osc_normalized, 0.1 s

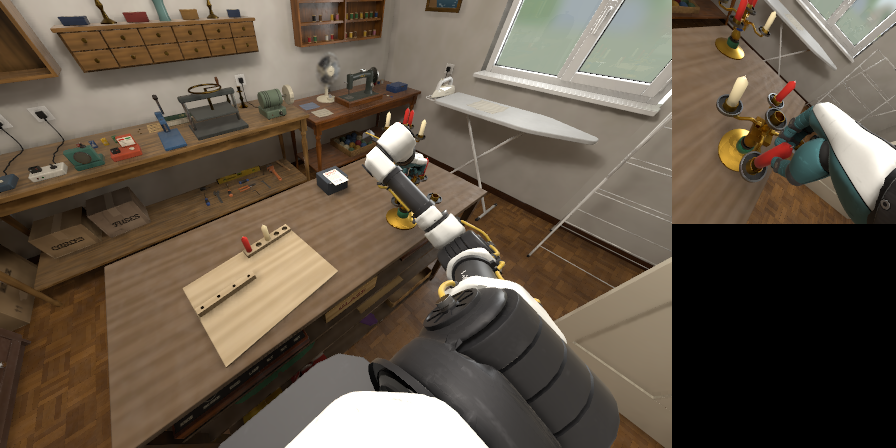R 416 -612 261, 2 -12 -99, 17 -98 12, 12, tips 15 33 124, 21 61 127, 4 59 126, -10 40 66, -21 39 59. Base. Head -37 46. Camera 56 -55 696, 55 -42 -72, -61 -79 0

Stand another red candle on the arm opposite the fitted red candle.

[-0.002, 0.001, -0.029, 0.000, 0.000, 0.000, 1.00, 0.000, 0.000, 0.000, 0.000, 0.000, 0.000, 0.000, 0.000, 0.000, 0.000, 0.000, 0.000, 0.000, 0.000, 0.000, 0.000, 0.000, 0.000, 0.000, 0.000]
